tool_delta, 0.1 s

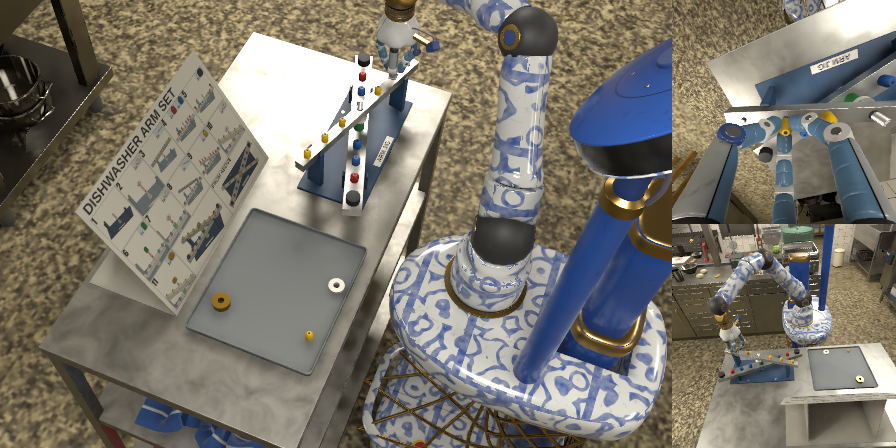R 161 1211 1230, 3 100 -2, -95 2 -30, 9, tips 0 -11 146, 12 7 146, -10 6 146. Base. Camera 1360, 2 83 56, 100 -3 0

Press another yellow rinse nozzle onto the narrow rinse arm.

R499500508500500500491t500515492i480488487m518489487 B500500500
